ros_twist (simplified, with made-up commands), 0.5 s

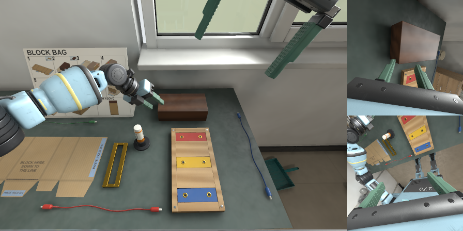R 394 -94 457, -21 41 -89, -26 -90 -35, 110. L 639 75 107, 18 -57 -80, -12 -82 56, 50. Base. Head 0 49. Camera 176 0 562, 66 0 -75, 0 -100 0

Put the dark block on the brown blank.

right_twist: {linear: {x: 0.020, y: 0.142, z: 0.020}, angular: {x: 0.72, y: 0.95, z: -0.61}}
right_gripper: {position: 0.110}
left_twist: {linear: {x: 0.001, y: 0.001, z: -0.001}, angular: {x: 0.00, y: 0.00, z: 0.00}}
left_gripper: {position: 0.050}
cmd_vel: {linear: {x: 0.000, y: 0.000}, angular: {z: 0.000}}
head: {pan: 0.00, tilt: 0.00}
